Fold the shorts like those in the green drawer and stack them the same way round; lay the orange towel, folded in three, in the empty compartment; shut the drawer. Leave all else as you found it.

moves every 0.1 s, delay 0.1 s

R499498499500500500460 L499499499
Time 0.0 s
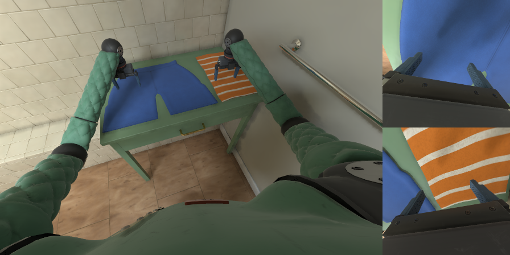C556 R549643430500600500598500521110e614635332 L409646414500600500598500521110e379638300

R499498494501502501460e502498500
R499498487502505503460e512497495
R499498478503508505460e523495489 L500498498
R496498471504511506460e530493485
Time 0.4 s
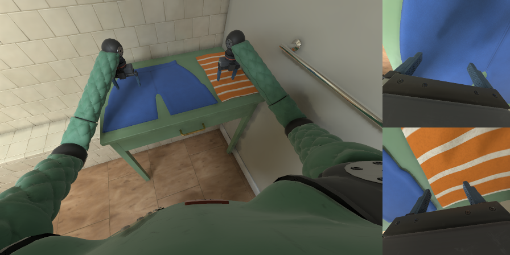C556 R549643427497600502598502518067e618634330 L409646414500600500598500521110e379637300

R499499500500500500477
hold
hold
hold
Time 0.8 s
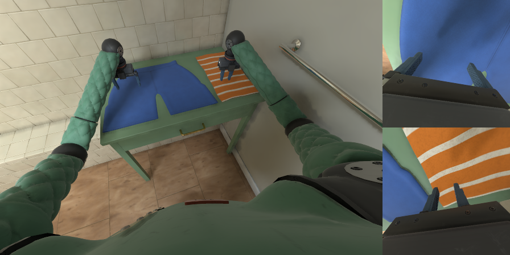C556 R549643427498600502598502518036e618634330 L409646414500600500598500521110e379638300

hold
B500503502
B498513507
L498499499 B496527515
B494540522
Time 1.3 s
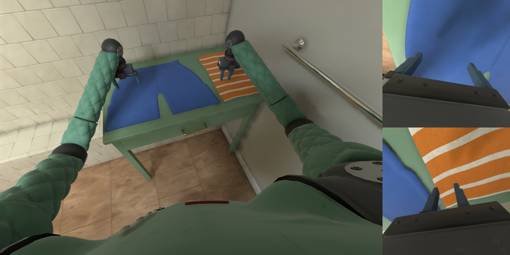C556 R547643426497600501598503517036e615634329 L407646413499600500598501521110e376637299

B493548526
B494548525
B494543524
B495529517
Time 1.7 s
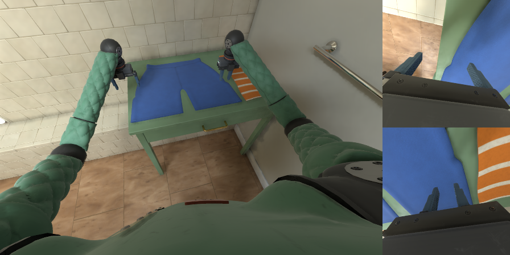C556 R549642427498600502598501518036e622634331 L409646414500600500598500522110e383638302

B498514509
hold
hold
hold
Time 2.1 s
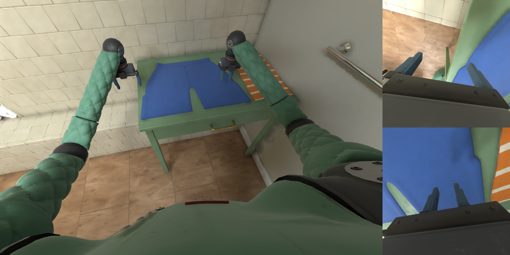C556 R550643427498600501598502517036e619634330 L410646415500600500598500521110e380637301

hold
hold
hold
hold
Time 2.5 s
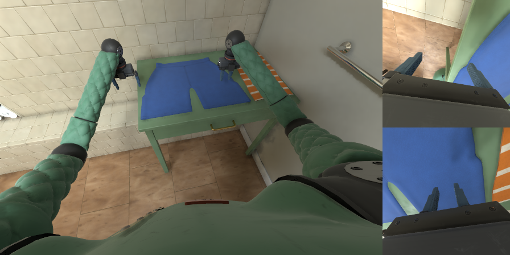C556 R549642427498600502598502518036e618634330 L409646414500600500598500521110e379638300

hold
hold
R500498490501503502500e507498497
R500497480503507504500e520495490
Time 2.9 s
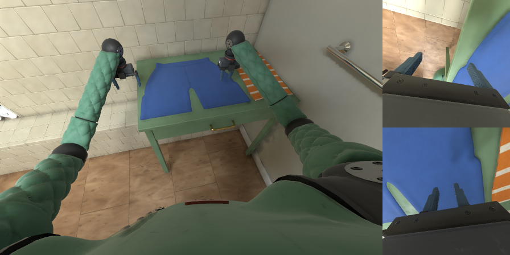C556 R549643427497600502598503517036e618634330 L409646414500600500598500521110e379637300

R501497471504511505500e531492483
R501498465505514507500e538489478
R501498463505514508500e536491475
R501499464504514508500e527501472
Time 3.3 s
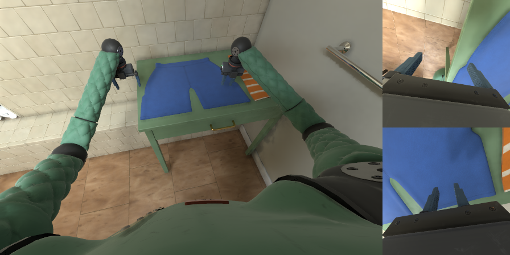C556 R549643414490599509599510500036e632631322 L409646414500600500598500521110e379638300

R500499465504514508500
R500499466505514508500
R500498467505515508500
R501498469504515508500
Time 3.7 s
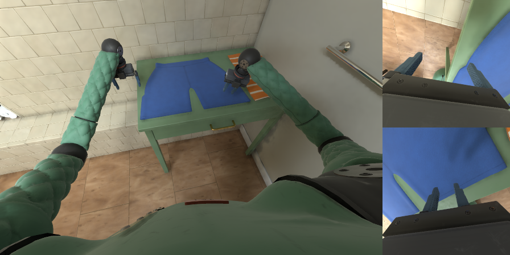C556 R550642400481596520595523481036e643632308 L409646414500600500598500521110e379637301

R501498470504514508500
R500499472505513507500
R500499483503508504500
R499498494
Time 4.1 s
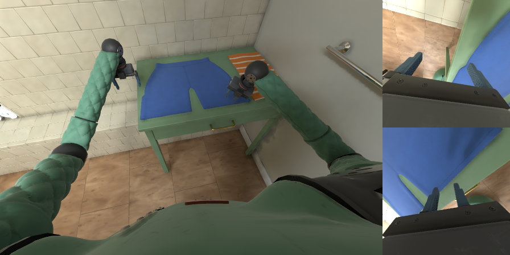C556 R550642388476592530586535463036e649637291 L409646415500600500598500521110e378637301

hold
R499499499500500500500
hold
R500494498e496498502 L500493498e502494503
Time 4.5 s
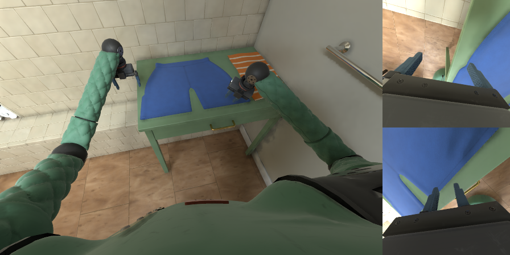C556 R550642388476592530586535463036e649637291 L409646415500600500598500521110e379637301

R499486499e495490503 L499486498e502486503
R499478499e496483504 L499478499e502478504
R500473499e497480505 L499473499e503476505
R500473499e497480505 L500474498e503477505
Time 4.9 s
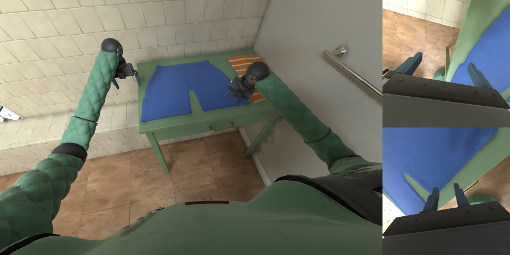C556 R550641388476592530586535463036e649639291 L409645415500600500598500521110e378638301

R499475499e497480504 L500476499e503477504
R499477499e496480503 L499478499e502476504
R499479499e497481503 L499479499e502477503
R500482498e497482501 L499482498e503479503
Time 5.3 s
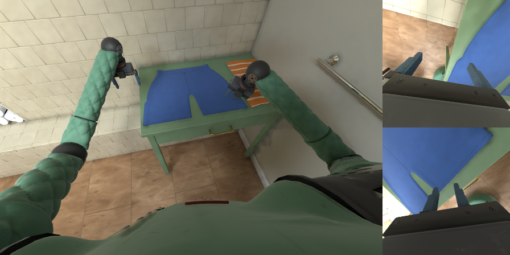C556 R550641388476592530586535463036e649639291 L409645415500600500598500521110e378638301

R500488498e497487500 L499488499e503484502
hold
R499499499
hold
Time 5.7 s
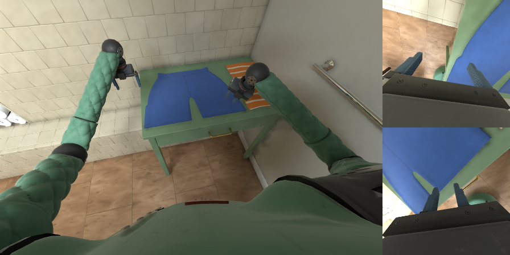C556 R550643388476592530586535463036e649638291 L409646415500600500598500521110e379638301

L500498499
L500498498
R499498498
R498500498501501501500
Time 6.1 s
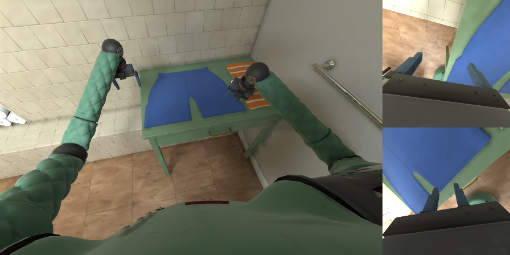C556 R550642388476592530586535463036e649638290 L409646414500600500598500521110e379638301

R497503498501502501500
R496506497501503502500
R494509495501504503500
R493512494502505503500
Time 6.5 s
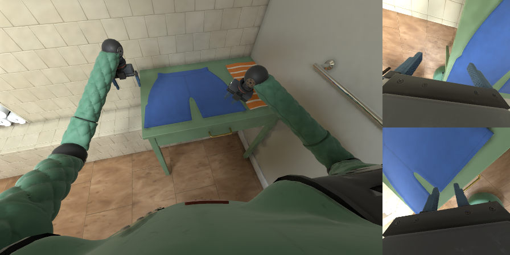C556 R549645387474591532584537461036e648640289 L409646415500600500598500521110e379638301

R492515493502506504500e487519484
R492517491503508505500e485522480
R492519490503509505500e486522476
R492520488503509506500
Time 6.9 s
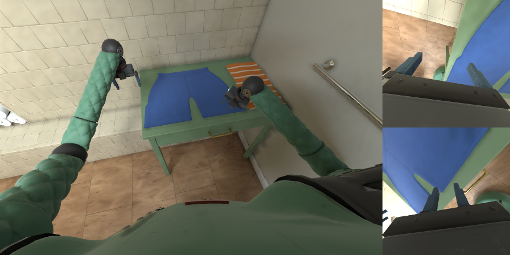C556 R545654384472588539576545453036e643649277 L409646415500600500598500521110e379638301

R492520487503510506500
R494521486504511506500
R495521484504512507500
R496521482504512507500
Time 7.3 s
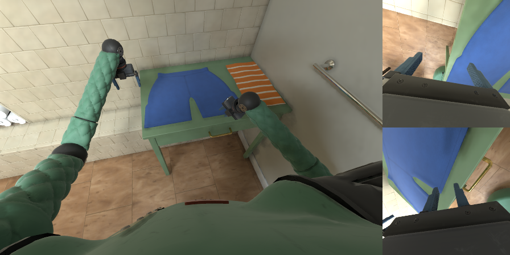C556 R543663378470583547562554444036e638657262 L409646415500600500598500521110e379638301

R498520482504512507500
R500518481504512507500
R501517479504513506500e482513456
R503516479504513505500e483510458
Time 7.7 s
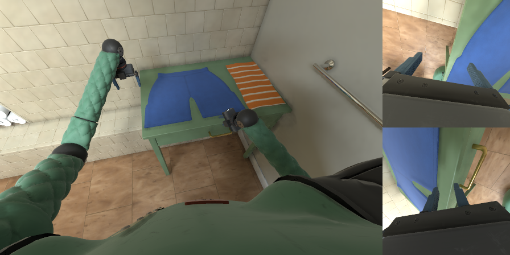C556 R543672370472577557545563437036e631663242 L409646415500600500598500521110e379638301

R504515479504512505500e483508458
R505513478503511505500e483506459
R506510478503510504500e484504461
R507508480504509504500e485502464
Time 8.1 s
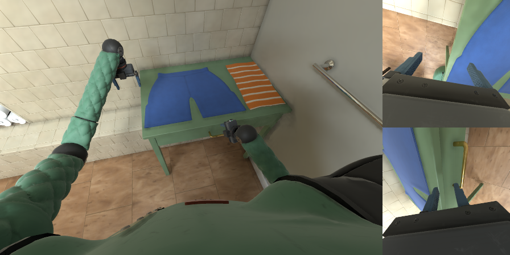C556 R545678363476573564531568434036e627665227 L409646415500600500598500521110e379638302

R508508481503509503500e486501467
R507507483502508502500e487500471
R507504485503507502500e488499475
R506503487503505502500e491499480
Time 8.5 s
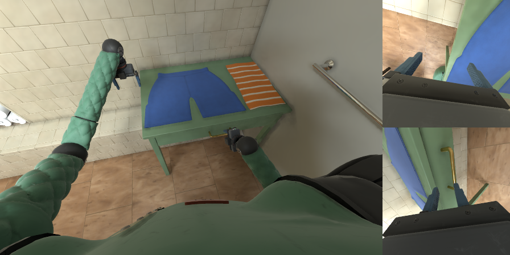C556 R548681356481569570520572434036e621664211 L409646415500600500598500521110e379638302

R505502489501504501500e492500485
R503501492501503501500e493500491
R502500495e496500496
R501500497500501500500e498502501
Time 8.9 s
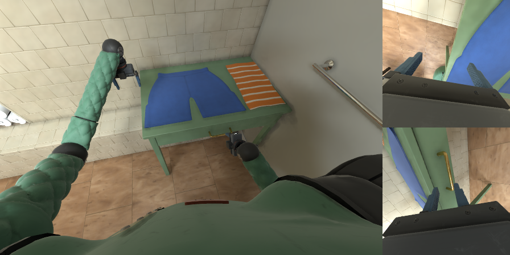C556 R550682352483567572515574435036e618663202 L409646416500600500598500521110e379637302

R500499498e499502504
hold
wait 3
R499498498
R499497498
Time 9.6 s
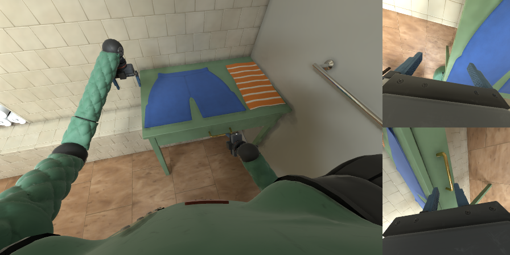C556 R551682351484567572514574434036e618663201 L409646416500600500598500521110e379637302

hold
hold
R499506503
R497513508
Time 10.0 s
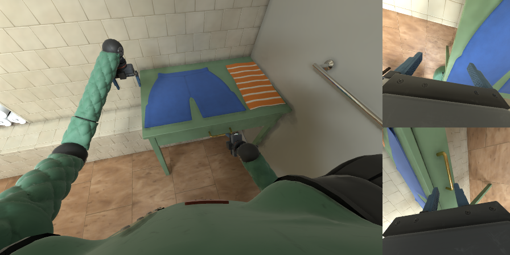C556 R550682351484567572514574434036e618663201 L409646416500600500598500521110e379638302

R496519514501500500500
R496522519e492511519
R495524520e492511522
R495523521e491511523
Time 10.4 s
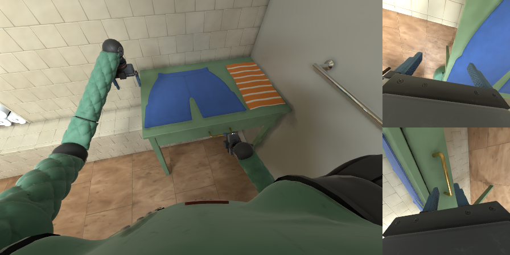C556 R549691358484567573515575435036e615666205 L409646416500600500598500521110e379637302

R495523522e490511524
R495521522e490511524
R496516518e491509521
R497511513e493507517
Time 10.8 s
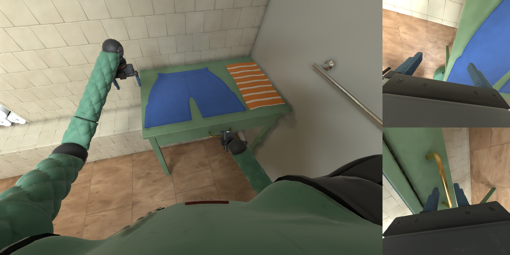C556 R547702368484567573515575435036e611670213 L409646415500600500598500521110e379637302

R498505507e496505512
Re498503507
hold
hold
R499499499500500500464
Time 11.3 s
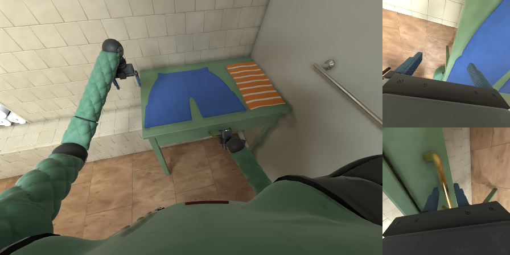C556 R546704371484567573514575435036e609672217 L409646415500600500598500521110e379638302

hold
hold
hold
hold
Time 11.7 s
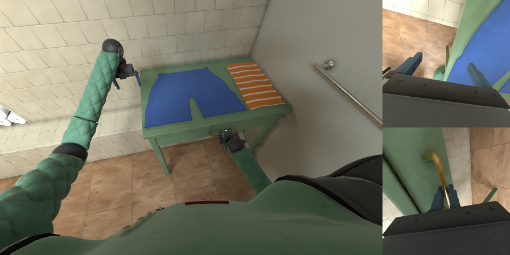C556 R546704371484567573514574435012e609672217 L409646415500600500598500521110e379637302

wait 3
R501498498
R501498496
R502498493
R502498490
R503498488
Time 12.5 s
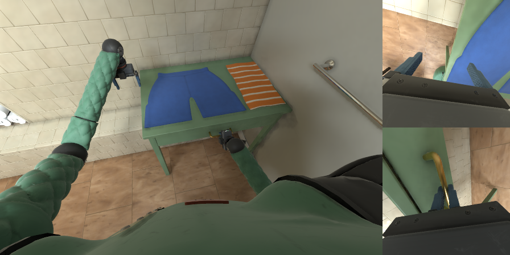C556 R546704370484567573515574435012e610671215 L409646415500600500598500521110e379637302

R503498485
R504499482
R505499479
R505499477
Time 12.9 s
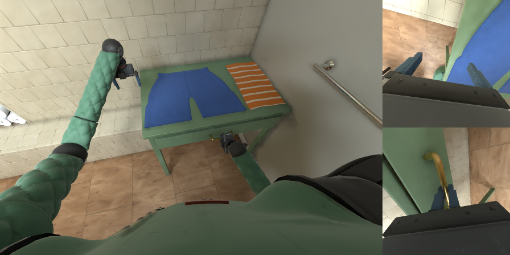C556 R548704363484567573515575435012e611669208 L409646415500600500598500521110e379638302

R506499474
R506499473
R506499473
R506499473
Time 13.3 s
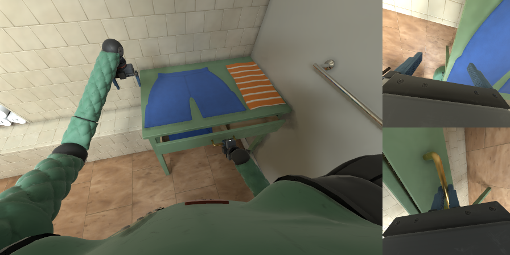C556 R550704354484566573515575435012e611666199 L409646415500600500598500521110e379637302

R506499472
R506499473
R506499472
R506499473
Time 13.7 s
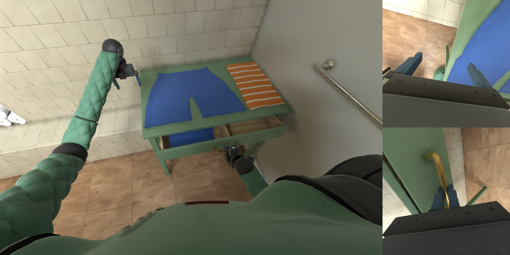C556 R552704343484566573515575435012e612660188 L409646415500600500598500521110e379637302

R506499474
R505499474
R505499475
R505499478
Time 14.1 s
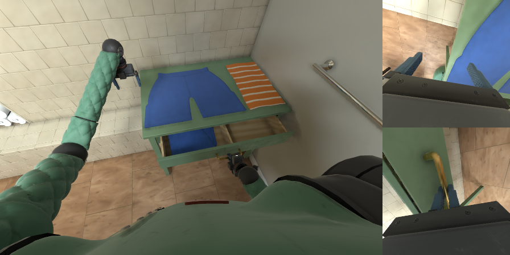C556 R555704331484566573515575435012e612652174 L409646416500600500598500521110e379637302

R504499480
R503499484
R503499487
R502499491
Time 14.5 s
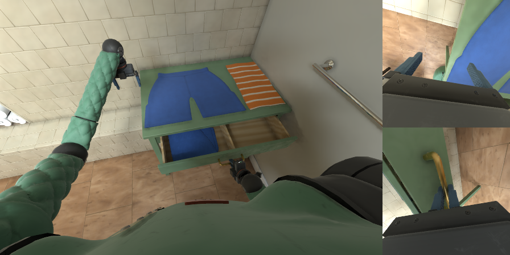C556 R556704325484566573515575435012e612648169 L409646416500600500598500521110e379637303

hold
hold
hold
R500499497
R501499495
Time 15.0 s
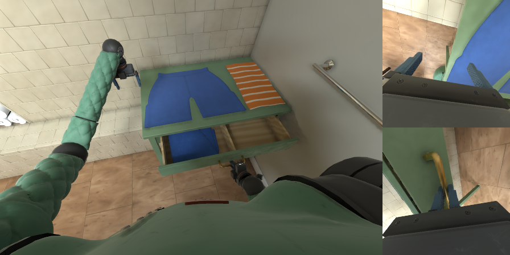C556 R557704323484567573515575435012e612646167 L409646416500600500598500521110e379637303

R501499493
R502499492
R502499492
R501499493
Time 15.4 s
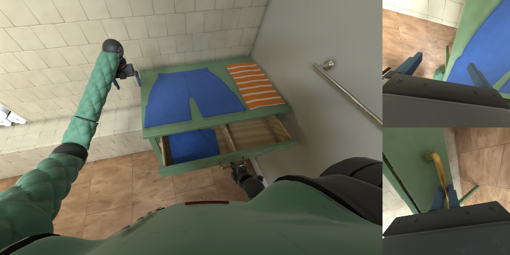C556 R557704320484567573515575435012e612645165 L409646416500600500598500521110e379637303

R501499493
R501499493
R501499493
R501499492
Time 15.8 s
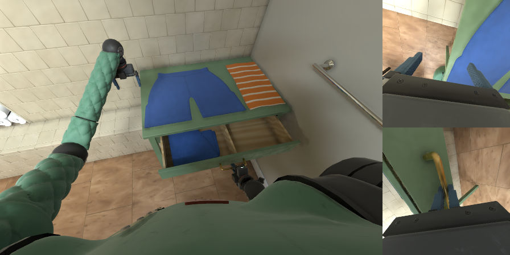C556 R558704318484567573515575435012e612643163 L409646416500600500598500521110e379637303

R502499492
R501499492
R501499493
R501499493
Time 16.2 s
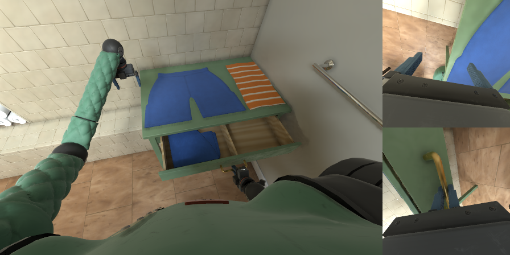C556 R558704316484567573515575435012e611641161 L409646416500600500598500521110e379637303

R501499493
R501499492
R501499492
R501499492
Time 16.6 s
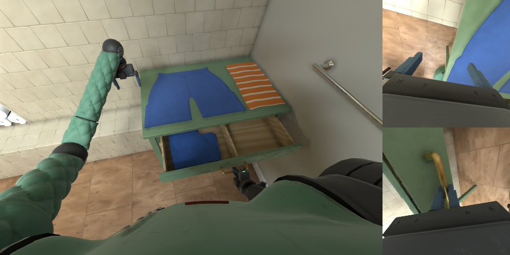C556 R559704313484567573515575435012e611639158 L409646416500600500598500521110e379637303

R501499493
R501499493
R501499492
R501499492
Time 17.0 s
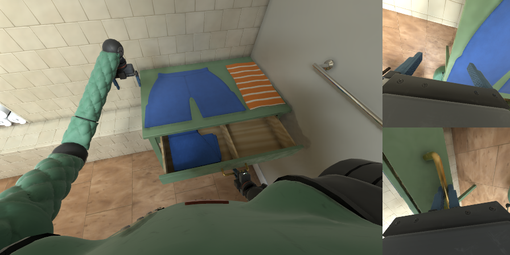C556 R559704311484567573515575435012e611637156 L409646416500600500598500521110e379637303

R501499492
R501499493
R501499493
R501499493
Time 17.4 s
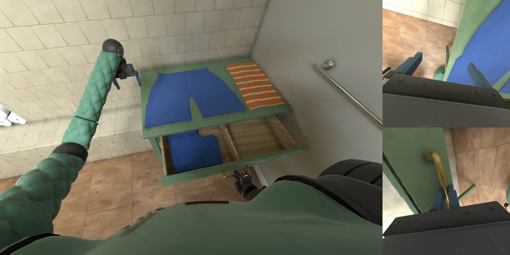C556 R560704308484567573515575435012e611635154 L409646416500600500598500521110e379637303

R501499492
R501499492
R501499493
R501499493
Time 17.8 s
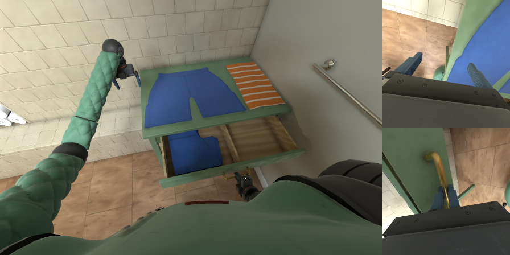C556 R560704306484567573515575435012e610633152 L409646416500600500598500521110e379637303

R501499493
R501499492
R501499492
R501499492
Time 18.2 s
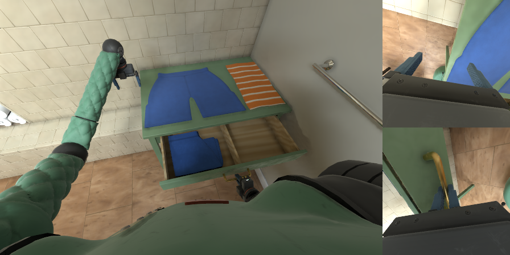C556 R561704303484567573515575435012e610631150 L409646416500600500598500521110e379637303

R501499493
R501499493
R501499492
R501499492
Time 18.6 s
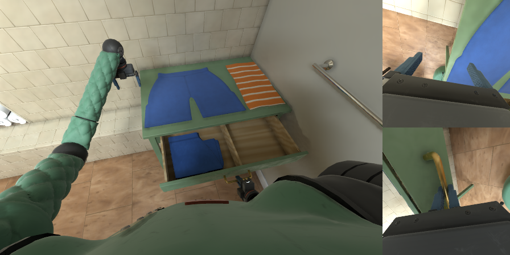C556 R561704301484567573515575435012e610629148 L409646416500600500598500521110e379637303

R501499492
R501499492
R501499493
R501499493
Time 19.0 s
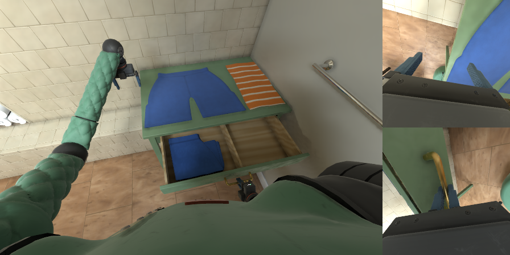C556 R562704298484567573515575435012e609626146 L409646416500600500598500521110e379637303

R501499493
R501499492
R501499492
R501499492
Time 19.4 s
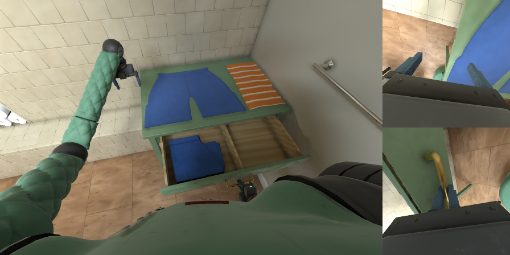C556 R563704296484567573515575435012e609624144 L409646416500600500598500521110e379637303

R501499493
R501499493
R501499492
R501499492
